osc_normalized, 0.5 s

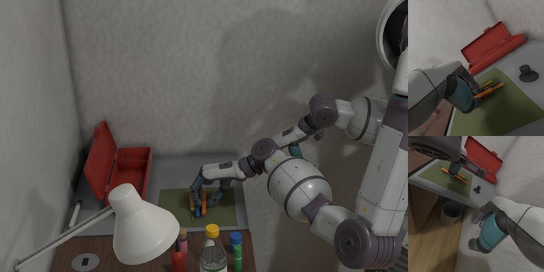R 397 -102 34, 0 0 -100, 99 11 0, 46, tips 21 25 153, 30 92 154, 6 91 154. L 583 120 28, 36 15 -92, -86 -34 -39, 10, tips 22 -39 153, 30 -69 155, 6 -70 154. Base. Camera 1 1491 1043, 34 -81 -47, -93 -37 -4

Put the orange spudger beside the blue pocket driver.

[0.000, 0.000, 0.000, 0.000, 0.000, 0.000, 0.23, 0.000, 0.000, 0.000, 0.000, 0.000, 0.000, 0.000, 0.000, 0.000, 0.014, 0.006, 0.069, 0.000, 0.000, 0.000, 0.66, -0.001, 0.052, 0.004, 0.000, -0.049, 0.004, 0.000, -0.047, 0.004, 0.000, 0.000, 0.000]
